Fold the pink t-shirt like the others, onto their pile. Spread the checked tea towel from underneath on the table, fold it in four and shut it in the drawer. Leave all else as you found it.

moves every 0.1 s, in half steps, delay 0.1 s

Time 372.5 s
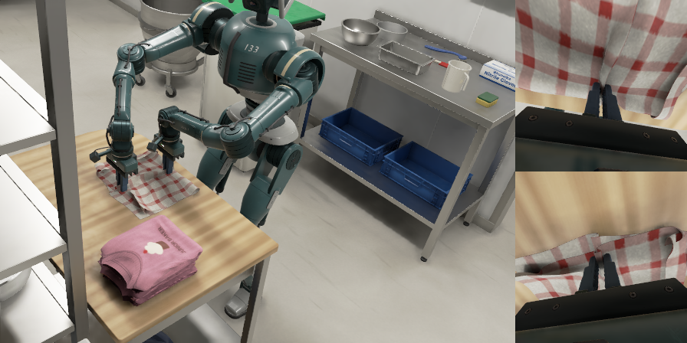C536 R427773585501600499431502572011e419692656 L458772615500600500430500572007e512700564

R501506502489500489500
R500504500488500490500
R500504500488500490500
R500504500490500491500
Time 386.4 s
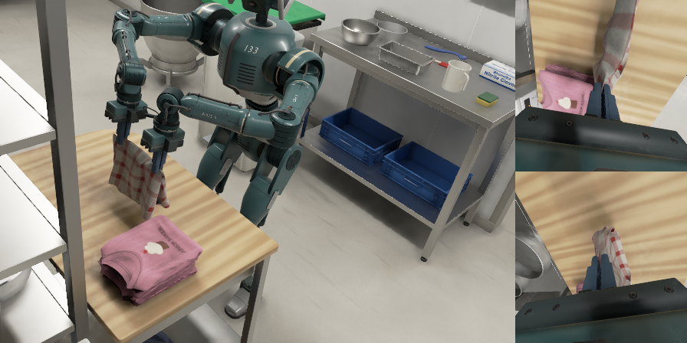C536 R428725578488599488571517568003e416665657 L458724547487598488571518568003e539675545

R503536503499500503500 L503536503498500501500
R506538504 L506538504
R507536508497500503500e496510501 L509536507497500503500
R513530512497500503500e494506507 L514530514498500505500
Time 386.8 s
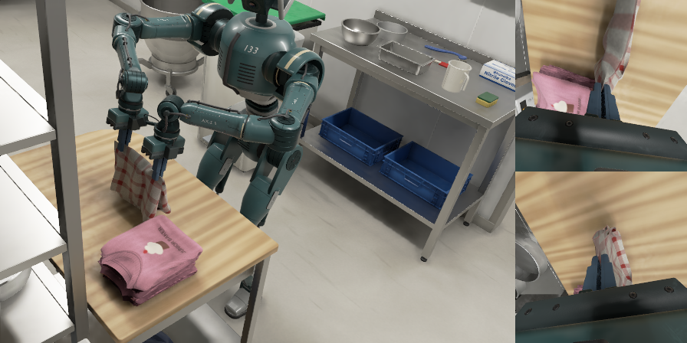C536 R429734579486598487571519568003e415668657 L459732548487598486571519568003e541679545

R520524518495502504500e492504512 L520522520498502505500
R526518522e493498511 L526518524497502503500
R526512524497500503500e493496511 L526512524497500503500
R526508524497500503500 L528510524497500503500
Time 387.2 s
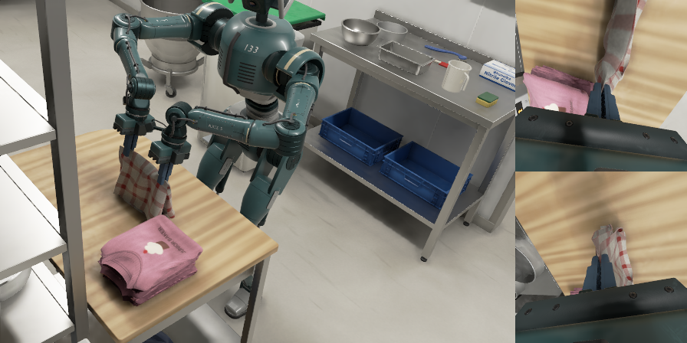C536 R433737582484598485571522567003e414668660 L463736552484597484571523567003e546681544

R529510525497500503500 L529510525497500503500
R529510525497500503500 L529512525497500503500
R527512526497500503500 L526510524497500503500
R526512524497500503500 L527512526497500503500
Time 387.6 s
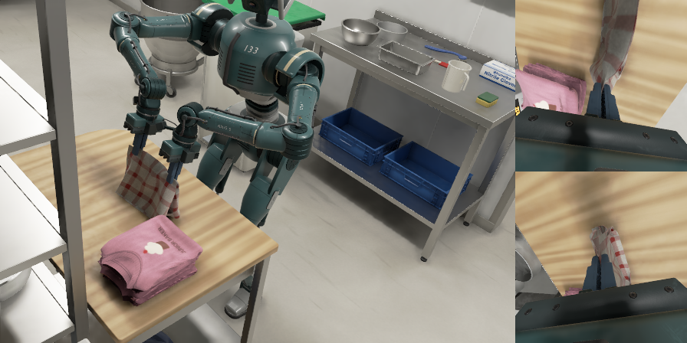C536 R439739588481597482570526567003e413668662 L469738557481597482570526567003e552682544

R526514524497500503500 L526512524497500503500
R526516524495500504500 L526516524497500503500
R526518522495500504500 L526518522495500504500e515502501
R523520521497500503500 L524520523495500504500
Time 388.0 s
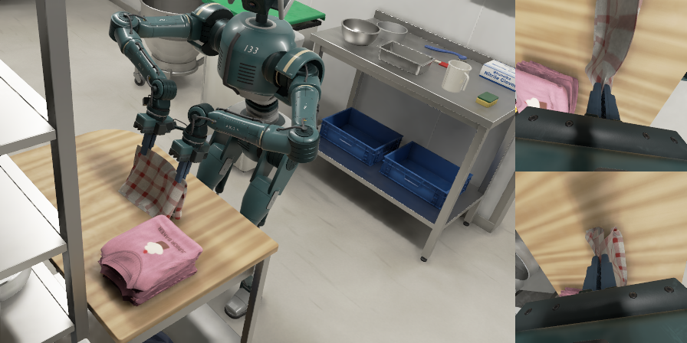C536 R444742593479595479569530566003e412669662 L474741562478595480569530566003e556684544

R523522521498500505500 L523520521497500503500
R523522521498500505500 L523522521497500503500
R523522521497500503500 L523522521495500504500
R523524521497500503500 L521524522
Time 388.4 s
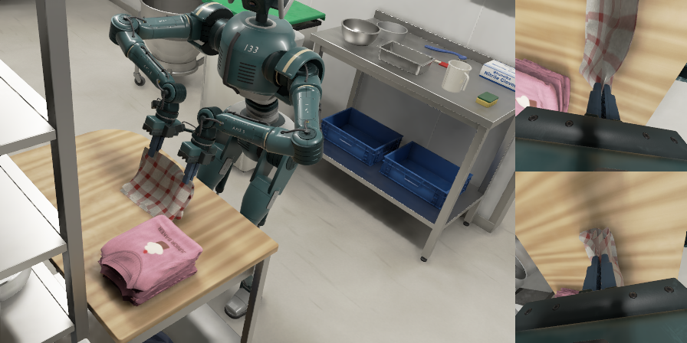C536 R449747598476594477568533565003e412671661 L479746567475594477568534565003e559686544

R523526521495500504500 L522526519497500503500
R520526520495500504500 L522524519497500503500
R520526520497500503500 L522524519495500504500
R520524520497500503500 L520526520495500504500
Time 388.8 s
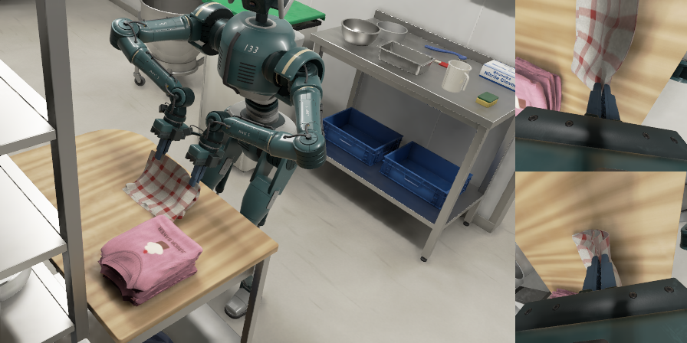C536 R454753603473593474567537564003e413675660 L484752572473593474567538564003e561689545

R520526518497500503500e508512488 L520526520497500503500
R520526518497500503500 L520526520497500503500
R520526518496500506500 L520526520497500503500
R520526520 L520526518497500503500
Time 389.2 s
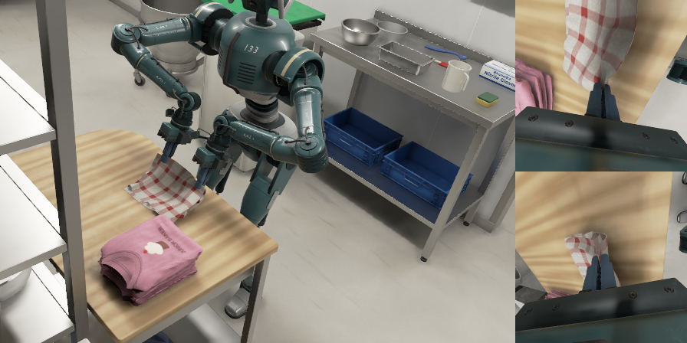C536 R458758606471592472566540563003e415678658 L488757576471591472566541563003e563693546

R520528520497500503500 L520526518497500503500
R520528518497502503500 L520528518497500503500
R519530516497502503500 L520528518497500503500
R519530516497500503500 L519528516497500503500
